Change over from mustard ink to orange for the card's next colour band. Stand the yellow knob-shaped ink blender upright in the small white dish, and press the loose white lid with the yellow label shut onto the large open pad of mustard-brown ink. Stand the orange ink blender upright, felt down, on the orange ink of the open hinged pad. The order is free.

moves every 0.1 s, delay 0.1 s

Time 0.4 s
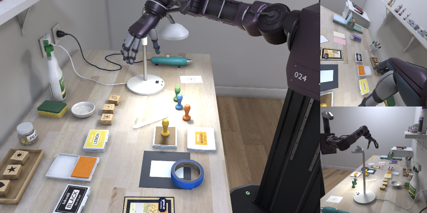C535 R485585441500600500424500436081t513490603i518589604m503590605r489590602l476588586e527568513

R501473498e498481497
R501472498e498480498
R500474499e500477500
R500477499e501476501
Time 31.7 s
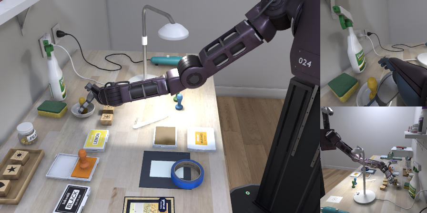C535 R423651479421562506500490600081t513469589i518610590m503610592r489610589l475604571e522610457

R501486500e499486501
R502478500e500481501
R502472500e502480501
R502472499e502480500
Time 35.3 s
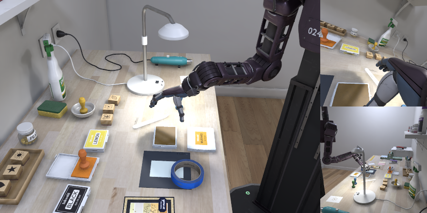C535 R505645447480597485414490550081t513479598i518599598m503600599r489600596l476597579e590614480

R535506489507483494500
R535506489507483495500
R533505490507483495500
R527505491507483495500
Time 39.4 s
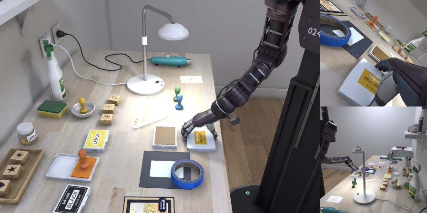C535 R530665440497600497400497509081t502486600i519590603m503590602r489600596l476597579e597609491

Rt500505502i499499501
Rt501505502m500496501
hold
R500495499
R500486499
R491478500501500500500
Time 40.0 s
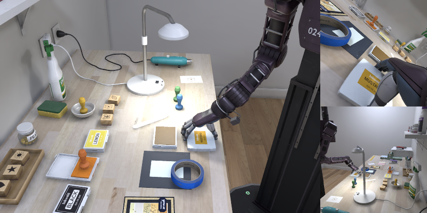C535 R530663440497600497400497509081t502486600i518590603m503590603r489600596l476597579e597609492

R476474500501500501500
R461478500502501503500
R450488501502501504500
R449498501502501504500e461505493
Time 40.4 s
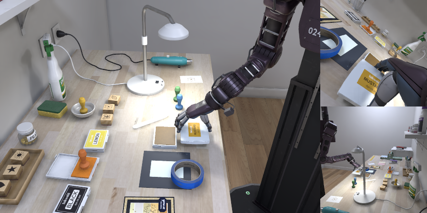C535 R520655440495600499401495509081t502486600i518590603m503590603r489600596l476597579e587611491

R453502501502501504500
R465505501
R478509500
R490510500
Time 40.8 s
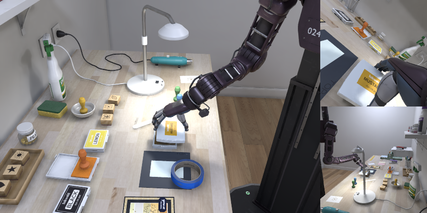C535 R502657441491600501401491510081t502486600i518590603m503590603r489600596l476597579e576612488

hold
hold
hold
hold
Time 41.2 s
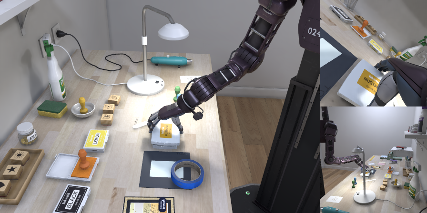C535 R501659442491600501401491510081t502486600i518590603m503590603r489600596l476597579e576612488

R501503499498500501500
R501506500495500502500
R501507500
R500506500
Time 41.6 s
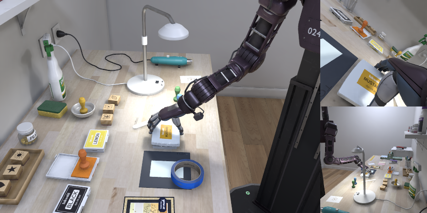C535 R501661442489599497401489511081t502486600i518590603m503590603r489600596l476597579e577612488

R500504499
R500502500
R499501501
R497501503
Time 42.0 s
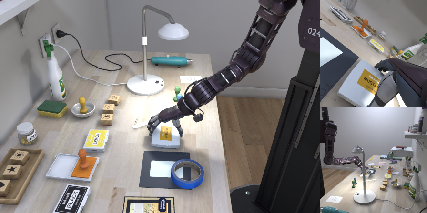C535 R500662442489599497401489511081t502486600i518590603m503590603r489600596l476597579e577612488

R497501502498500498500
R499502501497500497500
R500503500497500496500
R500503500497500496500
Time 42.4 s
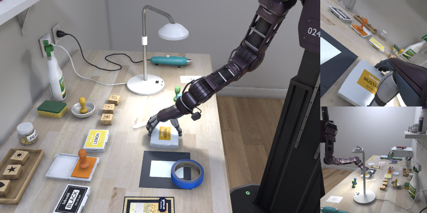C535 R500663443492600493401493511081t502486600i518590603m503590603r489600596l476597579e576611489

R500502499
hold
hold
hold
hold
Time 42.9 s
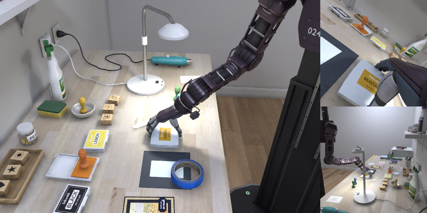C535 R500663443494599492401495511081t502486600i518590603m503590603r489600596l476597579e575611490

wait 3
R501501499t510512504i500496501m501502500r500488506l500490507
R501503499t509526506i499488503m501498501
R501504500t507538504i499481504m501493502
R500506500t501535502i499479504m500490501r500495502
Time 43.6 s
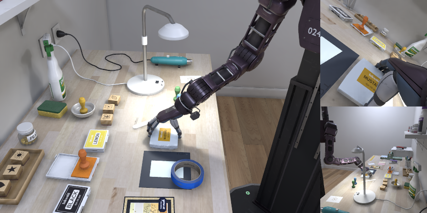C535 R500664442494599492401495511081t508490602i518591603m504591603r489592601l476588586e575611490

R500509499t500534502m500490501r501496501
R500511499500500499500t499533502i499478504r501495501
R500513500t499534502
R500514500t506536502i499481504m500493501r500496501
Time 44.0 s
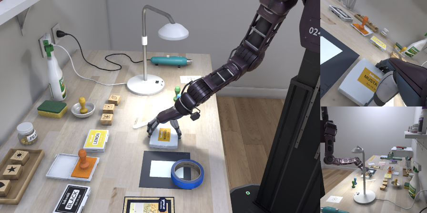C535 R500665442494599491401495511081t507489601i518591603m503590603r490591601l476587586e575611489

hold
hold
R500509500
R500505499
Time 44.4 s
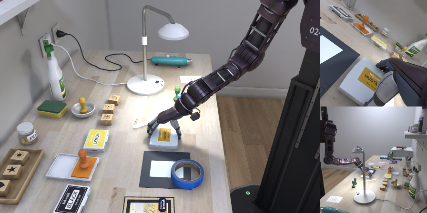C535 R501665443495599491401495510081t508491603i518593602m503592602r490592600l476587586e575611489

R499502499
R499499499
hold
R500500500t500533500i500476505
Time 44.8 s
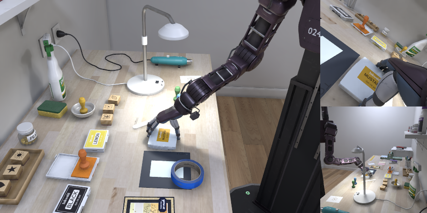C535 R500664442495599491401496510081t512493604i518595601m503594602r489593600l476587586e575611490

hold
Rt498533500m501489502
hold
Rt498517502i500488504m500494501r500497501
Rt501500500i500500501m499500500r499500500
Rt500498500i500502499m500502499r500502499l500502499
Rt500496499i500503497m500504497r500504497l500505497
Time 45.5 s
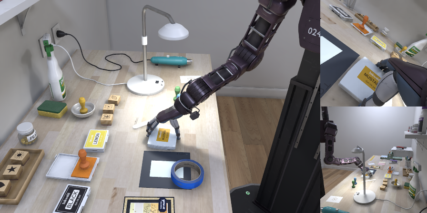C535 R500664443495599491401496511081t513490603i518598600m503595602r489595600l476587586e575611490

Rt500492497i500508494m500508494r501507495l500508494
Rt499489494i500509492m500507496r500505497l500505496
Rt500492496i500502498m500501500r500501500l500503498
Rt500497498i500494503m500496503r500498502
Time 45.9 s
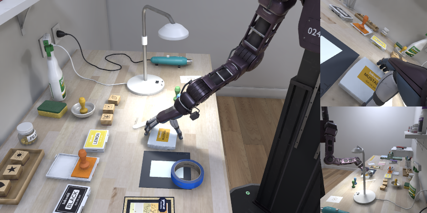C535 R500664443495599491401496511081t512480598i518604595m503601598r489600597l476595581e575611489

R501494499t501501500i500492505l500501500
R501485499e496496506
R500476499
R500471499
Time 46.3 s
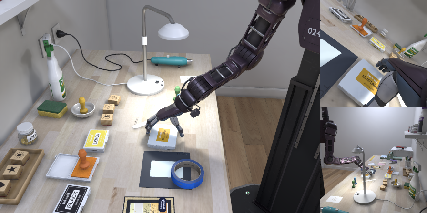C535 R500657442495599491401496511081t513481599i518597599m503598600r489598598l476594581e575610491

R500472499
R500477499
R500486500
R500493500
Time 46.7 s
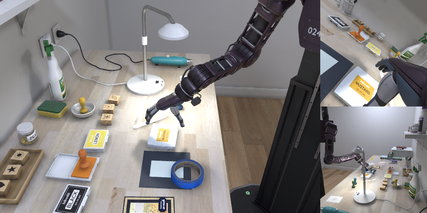C535 R500650443495599491401496511081t513481599i518597599m503598600r489598598l476594581e573609493

hold
R501500499
hold
hold
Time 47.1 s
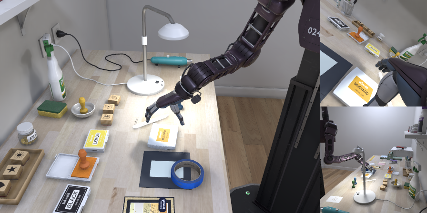C535 R500649443495599491401496511081t513481599i518597599m503598600r489598598l476594581e573609493

hold
R500500499
hold
hold
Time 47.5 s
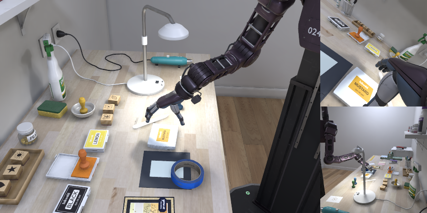C535 R500649443495599491401496511081t513481599i518597599m503598600r489598598l476594581e573609493

hold
hold
hold
hold
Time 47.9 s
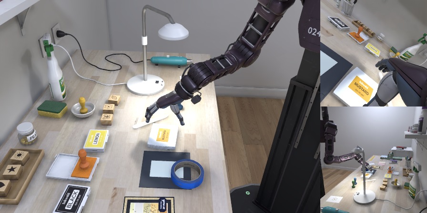C535 R500649443495599491401496511081t513481599i518597599m503598600r489598598l476594581e573609493

done
